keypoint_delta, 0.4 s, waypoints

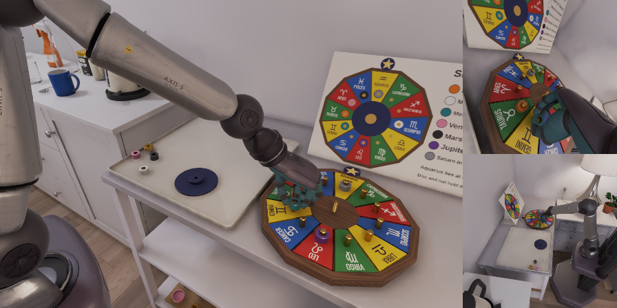R 127 408 434, 0 100 0, 100 0 -3, 18, tips 15 29 125, 24 61 126, 6 64 125, -10 41 59, -21 40 54. Base. Camera 462, -1 55 84, 100 3 0

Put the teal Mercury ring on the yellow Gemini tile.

R500511500515500500485500501t501508498i499496499m500497499r500500500l500500500 B500500500
